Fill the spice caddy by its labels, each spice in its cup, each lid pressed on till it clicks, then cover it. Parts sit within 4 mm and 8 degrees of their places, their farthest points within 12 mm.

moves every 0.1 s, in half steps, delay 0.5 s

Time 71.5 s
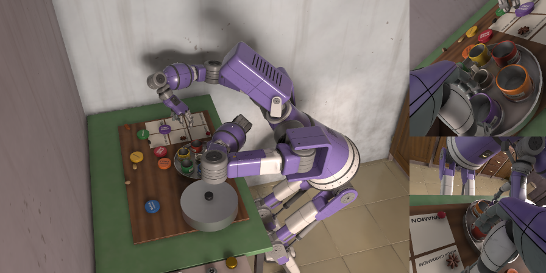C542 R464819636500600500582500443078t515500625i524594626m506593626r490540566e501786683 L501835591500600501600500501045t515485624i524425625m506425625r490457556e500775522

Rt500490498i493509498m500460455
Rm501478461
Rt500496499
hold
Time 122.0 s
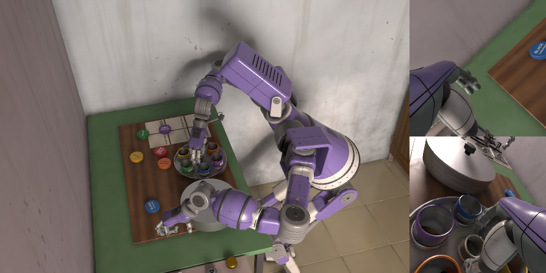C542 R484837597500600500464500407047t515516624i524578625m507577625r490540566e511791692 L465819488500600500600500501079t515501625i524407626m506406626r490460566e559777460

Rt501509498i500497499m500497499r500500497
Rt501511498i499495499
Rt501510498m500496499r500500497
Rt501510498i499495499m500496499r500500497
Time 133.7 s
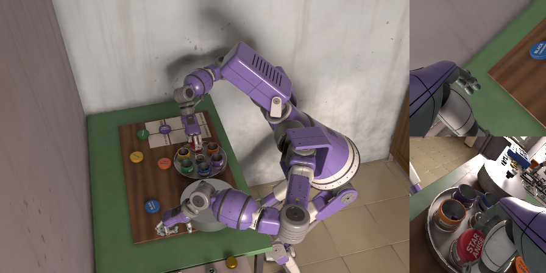C542 R479831615500600502527502404055t515511624i524581625m506580626r490542556e514788694 L465819488500600500600500501079t515501625i524407626m506406626r490460566e559777460

R490516537r500499505e517498513
R494526520502500500500
R498526509r500500502
R497528507
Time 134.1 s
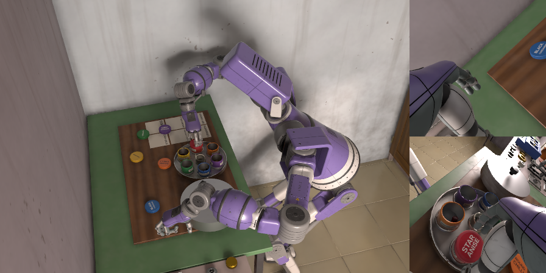C542 R479825619496599516527516405069t515504624i524588626m506588626r490541560e512784693 L465819487500600500600500501079t515501625i524407626m506406626r490460566e559777460

R498534509m500501500
R498536509
Rm500502501
R498534509i499501501
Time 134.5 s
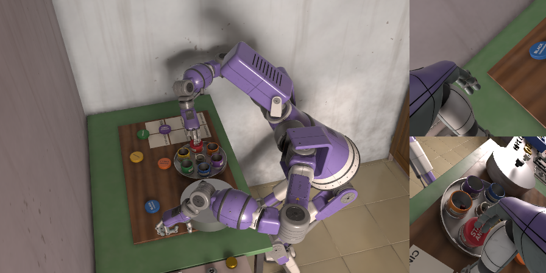C542 R477828624495598517527517405070t515504624i524589625m506589625r490540566e515784695 L465819487500600500600500501079t515501625i524407626m506406626r490460566e559777460

hold
Rm500503502
R497530507t500499500i499504501m500505502
R498516502t500493500i499510500m500512501
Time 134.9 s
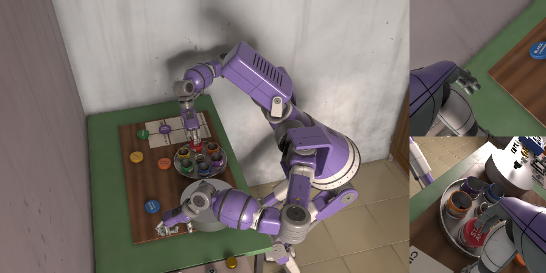C542 R477829624496599514527515405070t515504624i524589625m506588624r490540566e515785696 L465819487500600500600500501079t515501625i524407626m506406626r490460566e559777460

R500500498t500491500i499512500m500517501
R499486496i499515499m500517500
R496472491m500516499
R476464477500500502500i500499500m500503499
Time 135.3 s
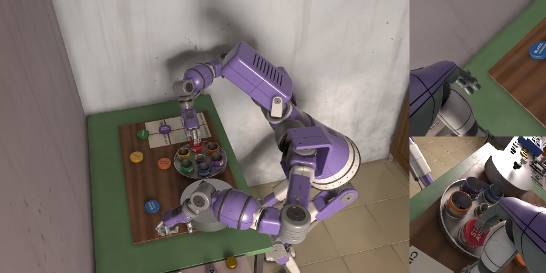C542 R477829624496599513527514405070t515503624i524589625m506588625r490540566e516785696 L465819487500600500600500501079t515501625i524407626m506406626r490460566e559777460

R454466461496500499500i501495501m500495500
R437476448491500498500i501498500m500493500
R427486440489500496500m500495500e440500442
R424496435487500497500e441502435
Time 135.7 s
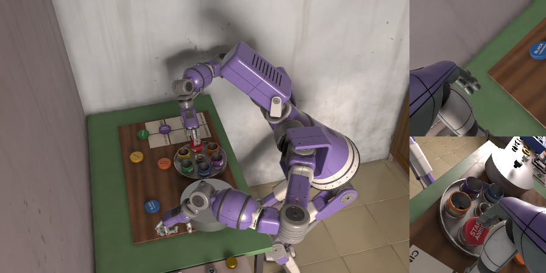C542 R477825624496598518527518405096t515495624i523605625m506606625r490540566e514784694 L465819488500600500600500501079t515501625i524407626m506406626r490460566e559777460

R424508437489500498500e446508434
R427526440489500498500e455516436
R435542447489500498500
R447554456492500500500
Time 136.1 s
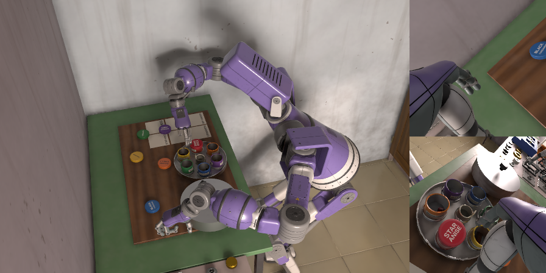C542 R465820613498599512527512404089t515495624i523597627m506601625r490540566e502784684 L465819488500600500600500501079t515501625i524407626m506406626r490460566e559777460

R462556467494500501500
R478546482496502501500
R488532490
R493516495498500500500
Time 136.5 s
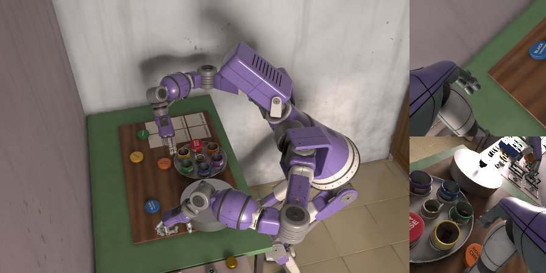C542 R450824600500600504527504404089t515494624i523597627m506600625r490540566e492787670 L465819488500600500600500501079t515501625i524407626m506406626r490460566e559777460

R498506498
hold
hold
R502514502t500503500m500497500
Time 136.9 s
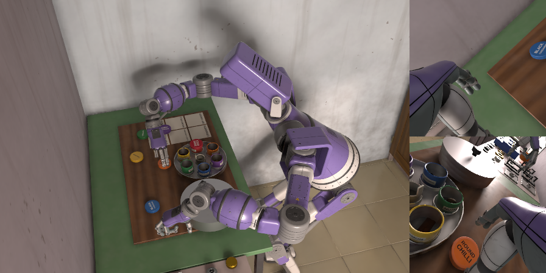C542 R444834595501600501527501404089t515494624i523597627m506600625r490540566e489792664 L465819488500600500600500501079t515501625i524407626m506406626r490460566e559777460

R505526503t500509500i500499498m500491500
R507532505t500512500i500495498m500487500
R505530503t500512500m500488501
R502522502t500511500i500492499m500488500
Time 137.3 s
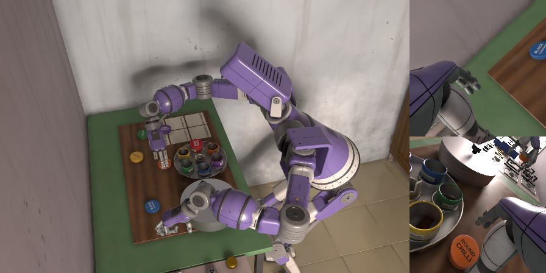C542 R444835595500600500527500404089t515494624i523597627m506600625r490540566e489792664 L465819488500600500600500501079t515501625i524407626m506406626r490460566e559777460

R502512500t500511500i500488500m500488500
Rt500510500i500487501m500490500
R500502500t500497500i500488500m500501500
Rt500503500i500501500m500498499
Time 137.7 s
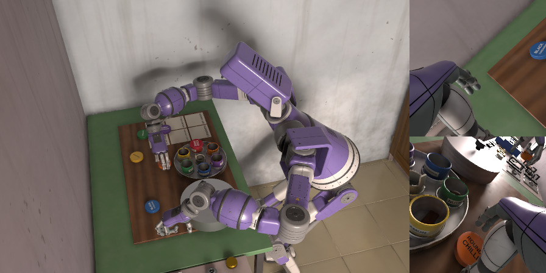C542 R445841596500600500527500404068t515506624i523592625m506587625r490540566e490795665 L465819488500600500600500501079t515501625i524407626m506406626r490460566e559777460

Rt501510499i500501500m500495499r500500497
Rt501517498i500499500m500493499
Ri500496500r500500497
R500500500t500515498i499493499m500490498r500500497
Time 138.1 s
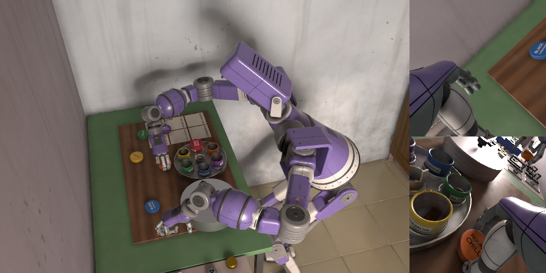C542 R445842596500600500527500404054t515511625i524580626m506580626r490540566e491796665 L465819487500600500600500501079t515501625i524407626m506406626r490460566e559777460

R500488500i499492499m500489498
R500472500i499493499r500501497e499480504
R500448500m500490498r500501497
R506432501500498502500
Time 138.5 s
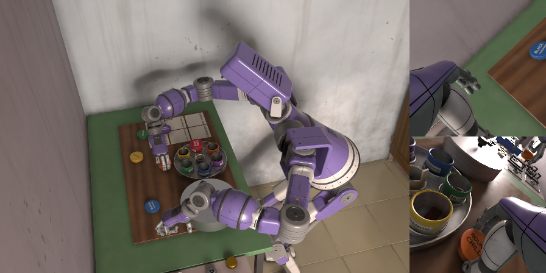C542 R445842596500600500527500404052t515514624i524582626m506581625r490540563e491796665 L465819488500600500600500501079t515501625i524407626m506406626r490460566e559777460

R530428506504492501500r500501497
R558434512509486502500
R584454516511480504500
R598472517511478504500e524478544
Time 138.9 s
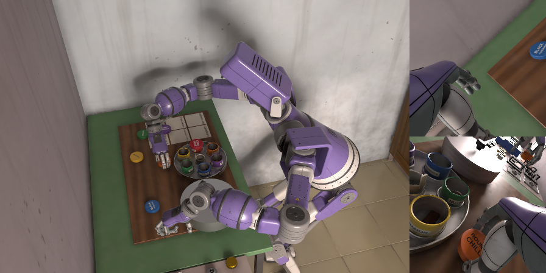C542 R445834596500600500527500404052t515513624i523580625m506580625r490541559e490793665 L465819488500600500600500501079t515501625i524407626m506406626r490460566e559777460

R605486520511476504500
R605496520513474505500
R607504521513474505500
R603508520512476506500
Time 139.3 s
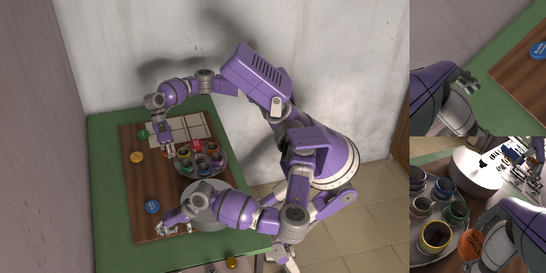C542 R458822599497600506538507408052t515513624i523580625m506580625r490542556e492787671 L465819488500600500600500501079t515501625i524407626m506406626r490460566e559777460

R594512518509478504500e519494522
R581516515509480504500
R557516510507486503500
R538512506504492501500
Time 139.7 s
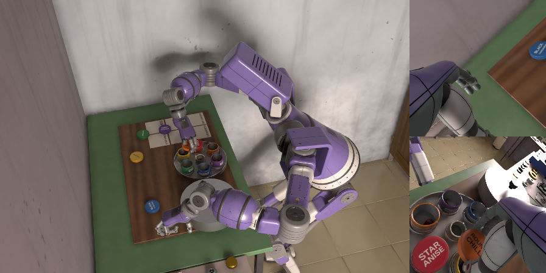C542 R480822603490598514553517417052t515513624i523580625m506580625r490542556e498785679 L465819488500600500600500501079t515501625i524407626m506406626r490460566e559777460

R519508504502496500500
hold
hold
hold
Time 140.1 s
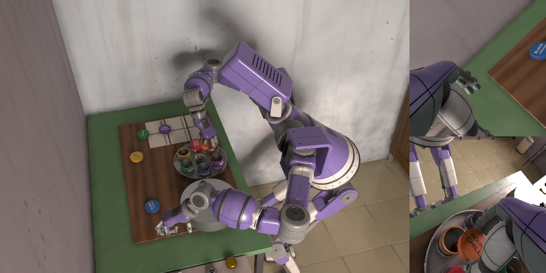C542 R495824606484597518562524425052t515513624i523580625m506580625r490542556e501784683 L465819488500600500600500501079t515501625i524407626m506406626r490460566e559777460

R508510507
R513522513
R510524510
R503518505
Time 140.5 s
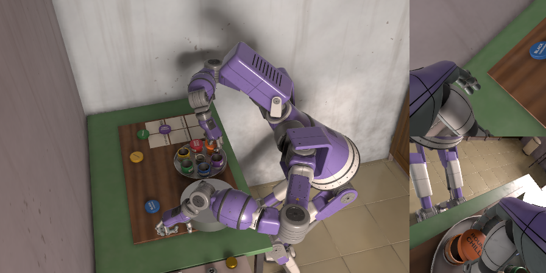C542 R497825607484597519563525426052t515513624i523580625m506580625r490542556e501785683 L465819488500600500600500501079t515501625i524407626m506406626r490460566e559777460

R495512505
R492508508498500498500
R492506510488500492500
R493508508480500484500
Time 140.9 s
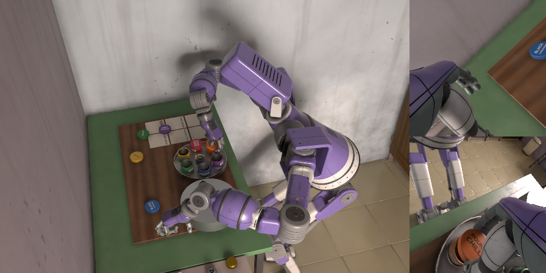C542 R499828608484597519563524426052t515513624i523580625m506580625r490542556e504786685 L465819488500600500600500501079t515501625i524407626m506406626r490460566e559777460

R495510505475500479500
R497508503477500480500
R498506500485500487500
hold
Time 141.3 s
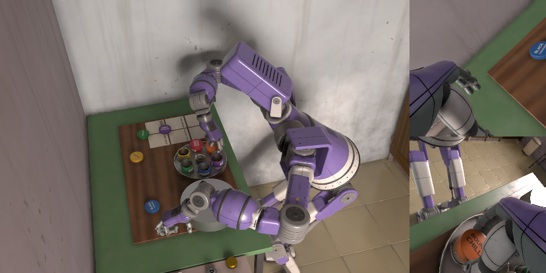C542 R498831610487598515564520426052t515513624i523580625m506580625r490542556e506787688 L465819487500600500600500501079t515501625i524407626m506406626r490460566e559777460

R500500500
hold
hold
hold
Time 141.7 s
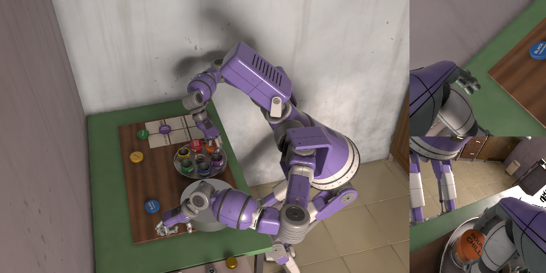C542 R497832610500600500565500424052t515513624i523580625m506580625r490542556e510790691 L465819488500600500600500501079t515501625i524407626m506406626r490460566e559777460

R500502500t500507499i500497500m500495499r500501500
Rt499500500i500499500m500499500r500500499
Rt500499500i500501500m500501500r500499500
R502496500t500499500i500502500m500502500r500499500
R503486497505500503500t500499500i500503500m500503500
R502474498510500508500t500498500i500503500m500503500
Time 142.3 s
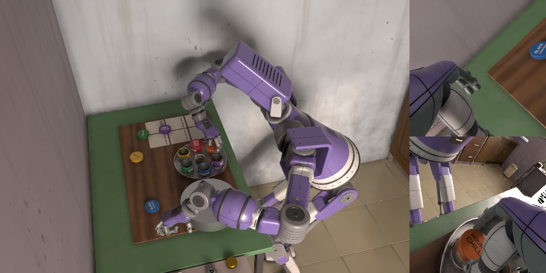C542 R497832610500600500565500424052t515513624i523580625m506580625r490542556e511790691 L465819488500600500600500501079t515501625i524407626m506406626r490460566e559777460

R497466503515500513500t500493500i500507500m500507500r500499504
R489466513518500516500r500499505e488472494
R477482528515500513500t500496500r500499506
R471500535510500508500r500500506
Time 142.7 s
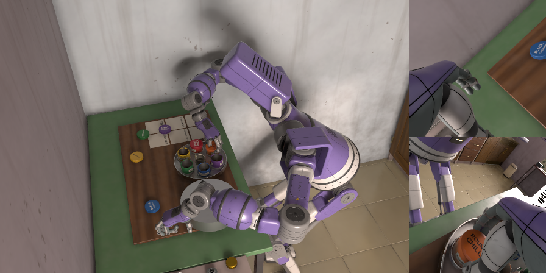C542 R498832610500600500565500424056t515511624i524582625m506582625r490542556e510789691 L465819488500600500600500501079t515501625i524407626m506406626r490460566e559777460

R476516528
R485524516r500500503
R493528508
R495528507
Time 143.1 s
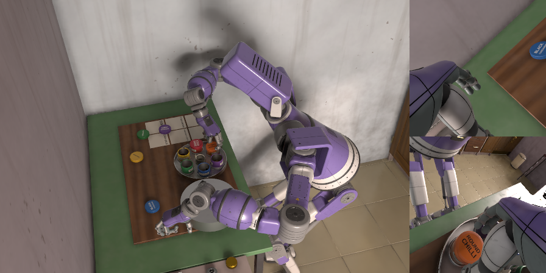C542 R496825612489599511564515425069t515505624i524589625m506588625r490540560e508785690 L465819487500600500600500501079t515501625i524407626m506406626r490460566e559777460

R495532507
R495534507m501501501
R495534507i500500501
hold
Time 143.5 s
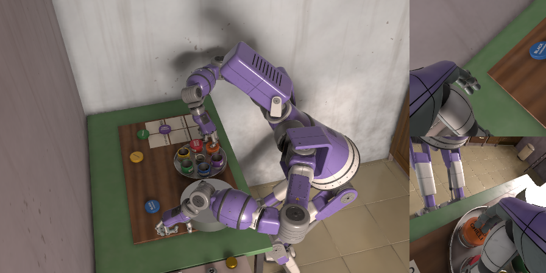C542 R491828617488598513564518425070t515504624i524589625m506589625r490540565e510786691 L465819488500600500600500501079t515501625i524407626m506406626r490460566e559777460

hold
R498516502t500496500i499505501m500507501
R500498500t500490500i499512501m500514502
R502482498i499513500m501516501
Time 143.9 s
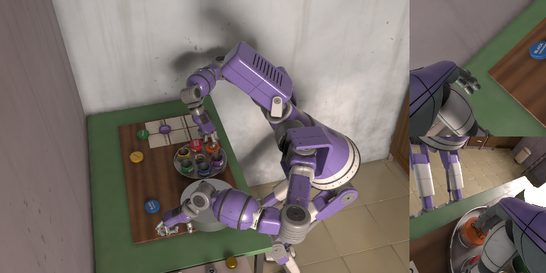C542 R491829617490599510564515425070t515504624i524589624m506589624r490540566e511786692 L465819487500600500600500501079t515501625i524407626m506406626r490460566e559777460

R498468498i500511499m501515500
R475462516502500502500i500501500m500503499
R447468536498502498500i500497500m499496499
R424478554495504495500m499494500
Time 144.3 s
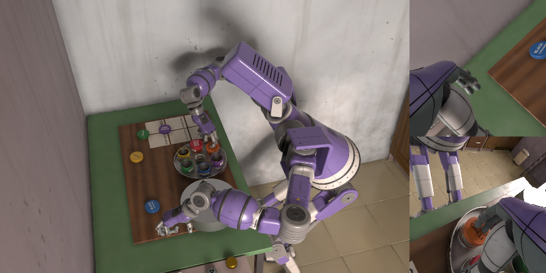C542 R491828617490599511564515425073t515502624i524590626m506590625r490540566e510786692 L465819488500600500600500501079t515501625i524407626m506406626r490460566e559777460

R413488560493506495500e500494500
R410494563493504495500e490494492
R410498563493504495500e482498485
R410506563495504495500e474504477
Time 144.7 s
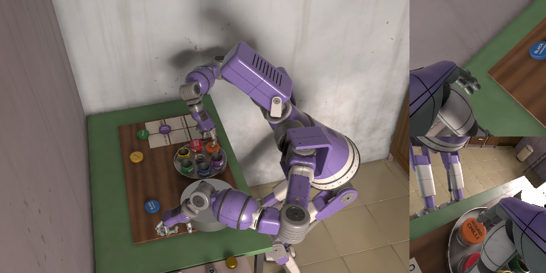C542 R488822619489598513564517425094t515494624i523602625m507604625r490540566e509784691 L465819487500600500600500501079t515501625i524407626m506406626r490460566e559777460

R410514563495504495500e469504470
R411528561493504495500e463506463
R416542556493504497500
R432550546497504497500
